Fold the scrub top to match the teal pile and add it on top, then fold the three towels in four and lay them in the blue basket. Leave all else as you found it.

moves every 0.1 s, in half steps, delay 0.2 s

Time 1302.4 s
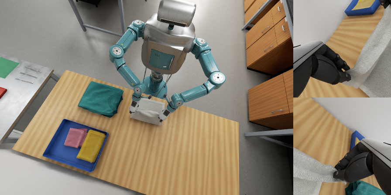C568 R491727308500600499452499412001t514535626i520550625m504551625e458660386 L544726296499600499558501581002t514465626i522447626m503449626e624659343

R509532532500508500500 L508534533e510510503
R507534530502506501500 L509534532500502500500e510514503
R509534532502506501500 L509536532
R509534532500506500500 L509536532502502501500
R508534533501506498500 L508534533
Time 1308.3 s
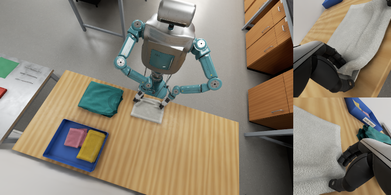C568 R499767346499600499422499437046t515514624i521575625m504575625e461685388 L558767334499600499564502577041t515481624i521425625m504425625e639684351

R499486502501500498500t500503500 L498496499506504495500
R500486500t500503499 L500498500506504495500
R500486497 L503498500505502494500
R498486499501496498500 L503498502504502495500
R498486499501494498500t500501500 L505500506
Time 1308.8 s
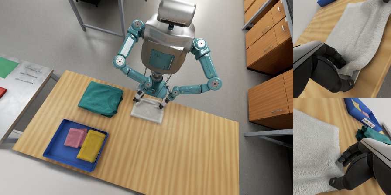C568 R499764346500600500422500437042t515518625i521575625m504575625e460684388 L558767334503600504567495574041t515481624i521425625m504425625e637681349

R498488499500492500500 L508500509e504494501
R498488499500490500500 L510500510
R497488500500490500500 L510500510
R497488500500492500500 L510502510
R498488499500492500500 L510500510
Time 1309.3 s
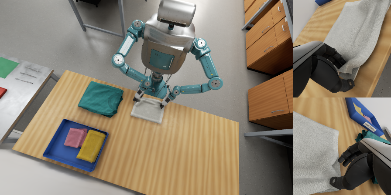C568 R499761346500600500427500432041t515519624i521575625m504575625e457681389 L560766336505600505567493574041t515481624i521425625m504425625e637680349

R498486499500490500500e493482500 L510500510
R498486499500490500500 L510500510
R497488500500490500500 L510500510
R497488500500492500500 L510500510
hold
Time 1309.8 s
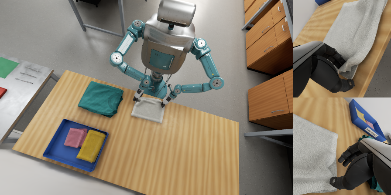C568 R498757346500600500433500426041t515519624i521575625m504575625e455677389 L563766338504600505567493574041t515481624i521425625m504425625e640680351

R501498498500498500500
hold
R500500500
hold
R500498500500498500500 L503498500
R498492499500492500500 L503494500500502500500
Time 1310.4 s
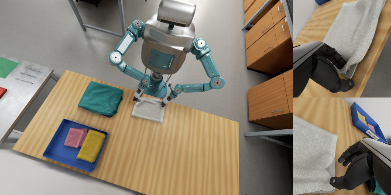C568 R498756346500600500436500423041t515519624i521575625m504575625e453676390 L564766339505600505567493574041t515481624i521425625m504425625e642680351

R496486499500484500500 L503486500499506502500
R496478499500476500500 L503480500498508503500
R496476499500472500500 L504474498498510503500
R494478501500470500500e475470514 L502472497498512503500
R494478501500470500500e474466515 L500470493498514503500
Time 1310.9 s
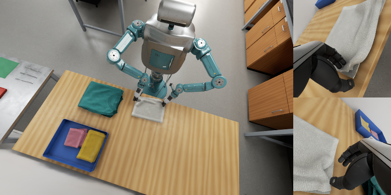C568 R497752346500600500447500415041t515519624i521575625m504575625e450673391 L564763339503600504570495571041t515481624i521425625m504425625e644678352

R494478501500472500500 L500466490499516502500
R493480502500472500500 L498464483499520502500
R492482504501472498500 L497464478499520502500
R492482504501474498500 L495464474499518502500
R495484504500476500500 L493464470499518502500
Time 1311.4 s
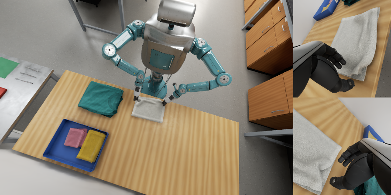C568 R496747346500600500472500404041t515519624i521575625m504575625e443666396 L564754336501600501581498559041t515481624i521425625m504425625e647671352

R496488505500476500500 L494466468500518500500e494468495
R494490505500478500500 L493468470500516500500e495476496
R495490504500482500500 L491470471499512502500e497480498
R498494503500486500500 L492478477499510502500e497484498
R499496502500490500500 L496486485e498488499
